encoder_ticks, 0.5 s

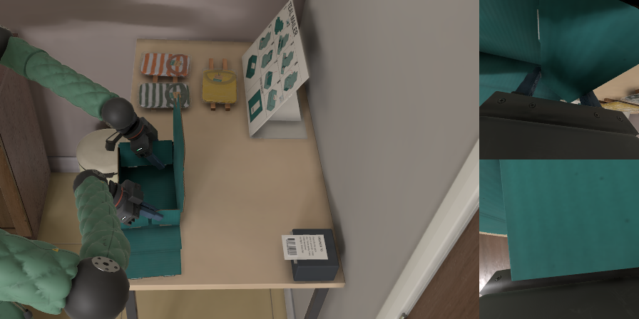R joints 73 17 -120 106 10 -85 120, 693 48 830, 80 -6 -60, 7 100 0, 2. L joints 19 45 -42 113 24 -71 48, 707 264 833, 52 -2 -85, 1 100 -1, 68. Torso joints 820. Camera 680 -881 2097, 16 65 -74, 99 -14 8
2882,2245,680,3258,2167,1084,3412,2,2267,2564,1567,3336,2317,1235,2598,68,820

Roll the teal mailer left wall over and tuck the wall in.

2878,2246,676,3254,2157,1081,3419,0,2260,2584,1571,3317,2369,1284,2555,56,818
